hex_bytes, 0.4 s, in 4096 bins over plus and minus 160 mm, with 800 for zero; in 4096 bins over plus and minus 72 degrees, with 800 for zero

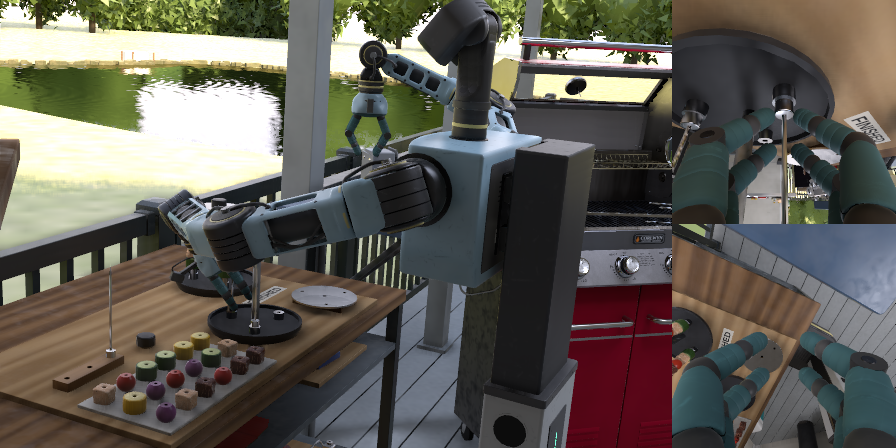R 92 300 1993, 0 100 0, 100 0 -2, 27, tips 19 -22 131, 19 22 131, -19 22 131, -19 -22 131. L -168 571 1657, 51 83 20, -36 -1 93, 15, tips 18 15 131, 19 -15 131, -19 -14 131, -19 14 131. Base. Camera 639, 1 24 97, 100 -6 0

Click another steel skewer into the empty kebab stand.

800800800800800800C168008008008008008008008008008008008007D37FF7B1800800800E4080C8097FF8007E97F88008447FE8007C37FF800800800
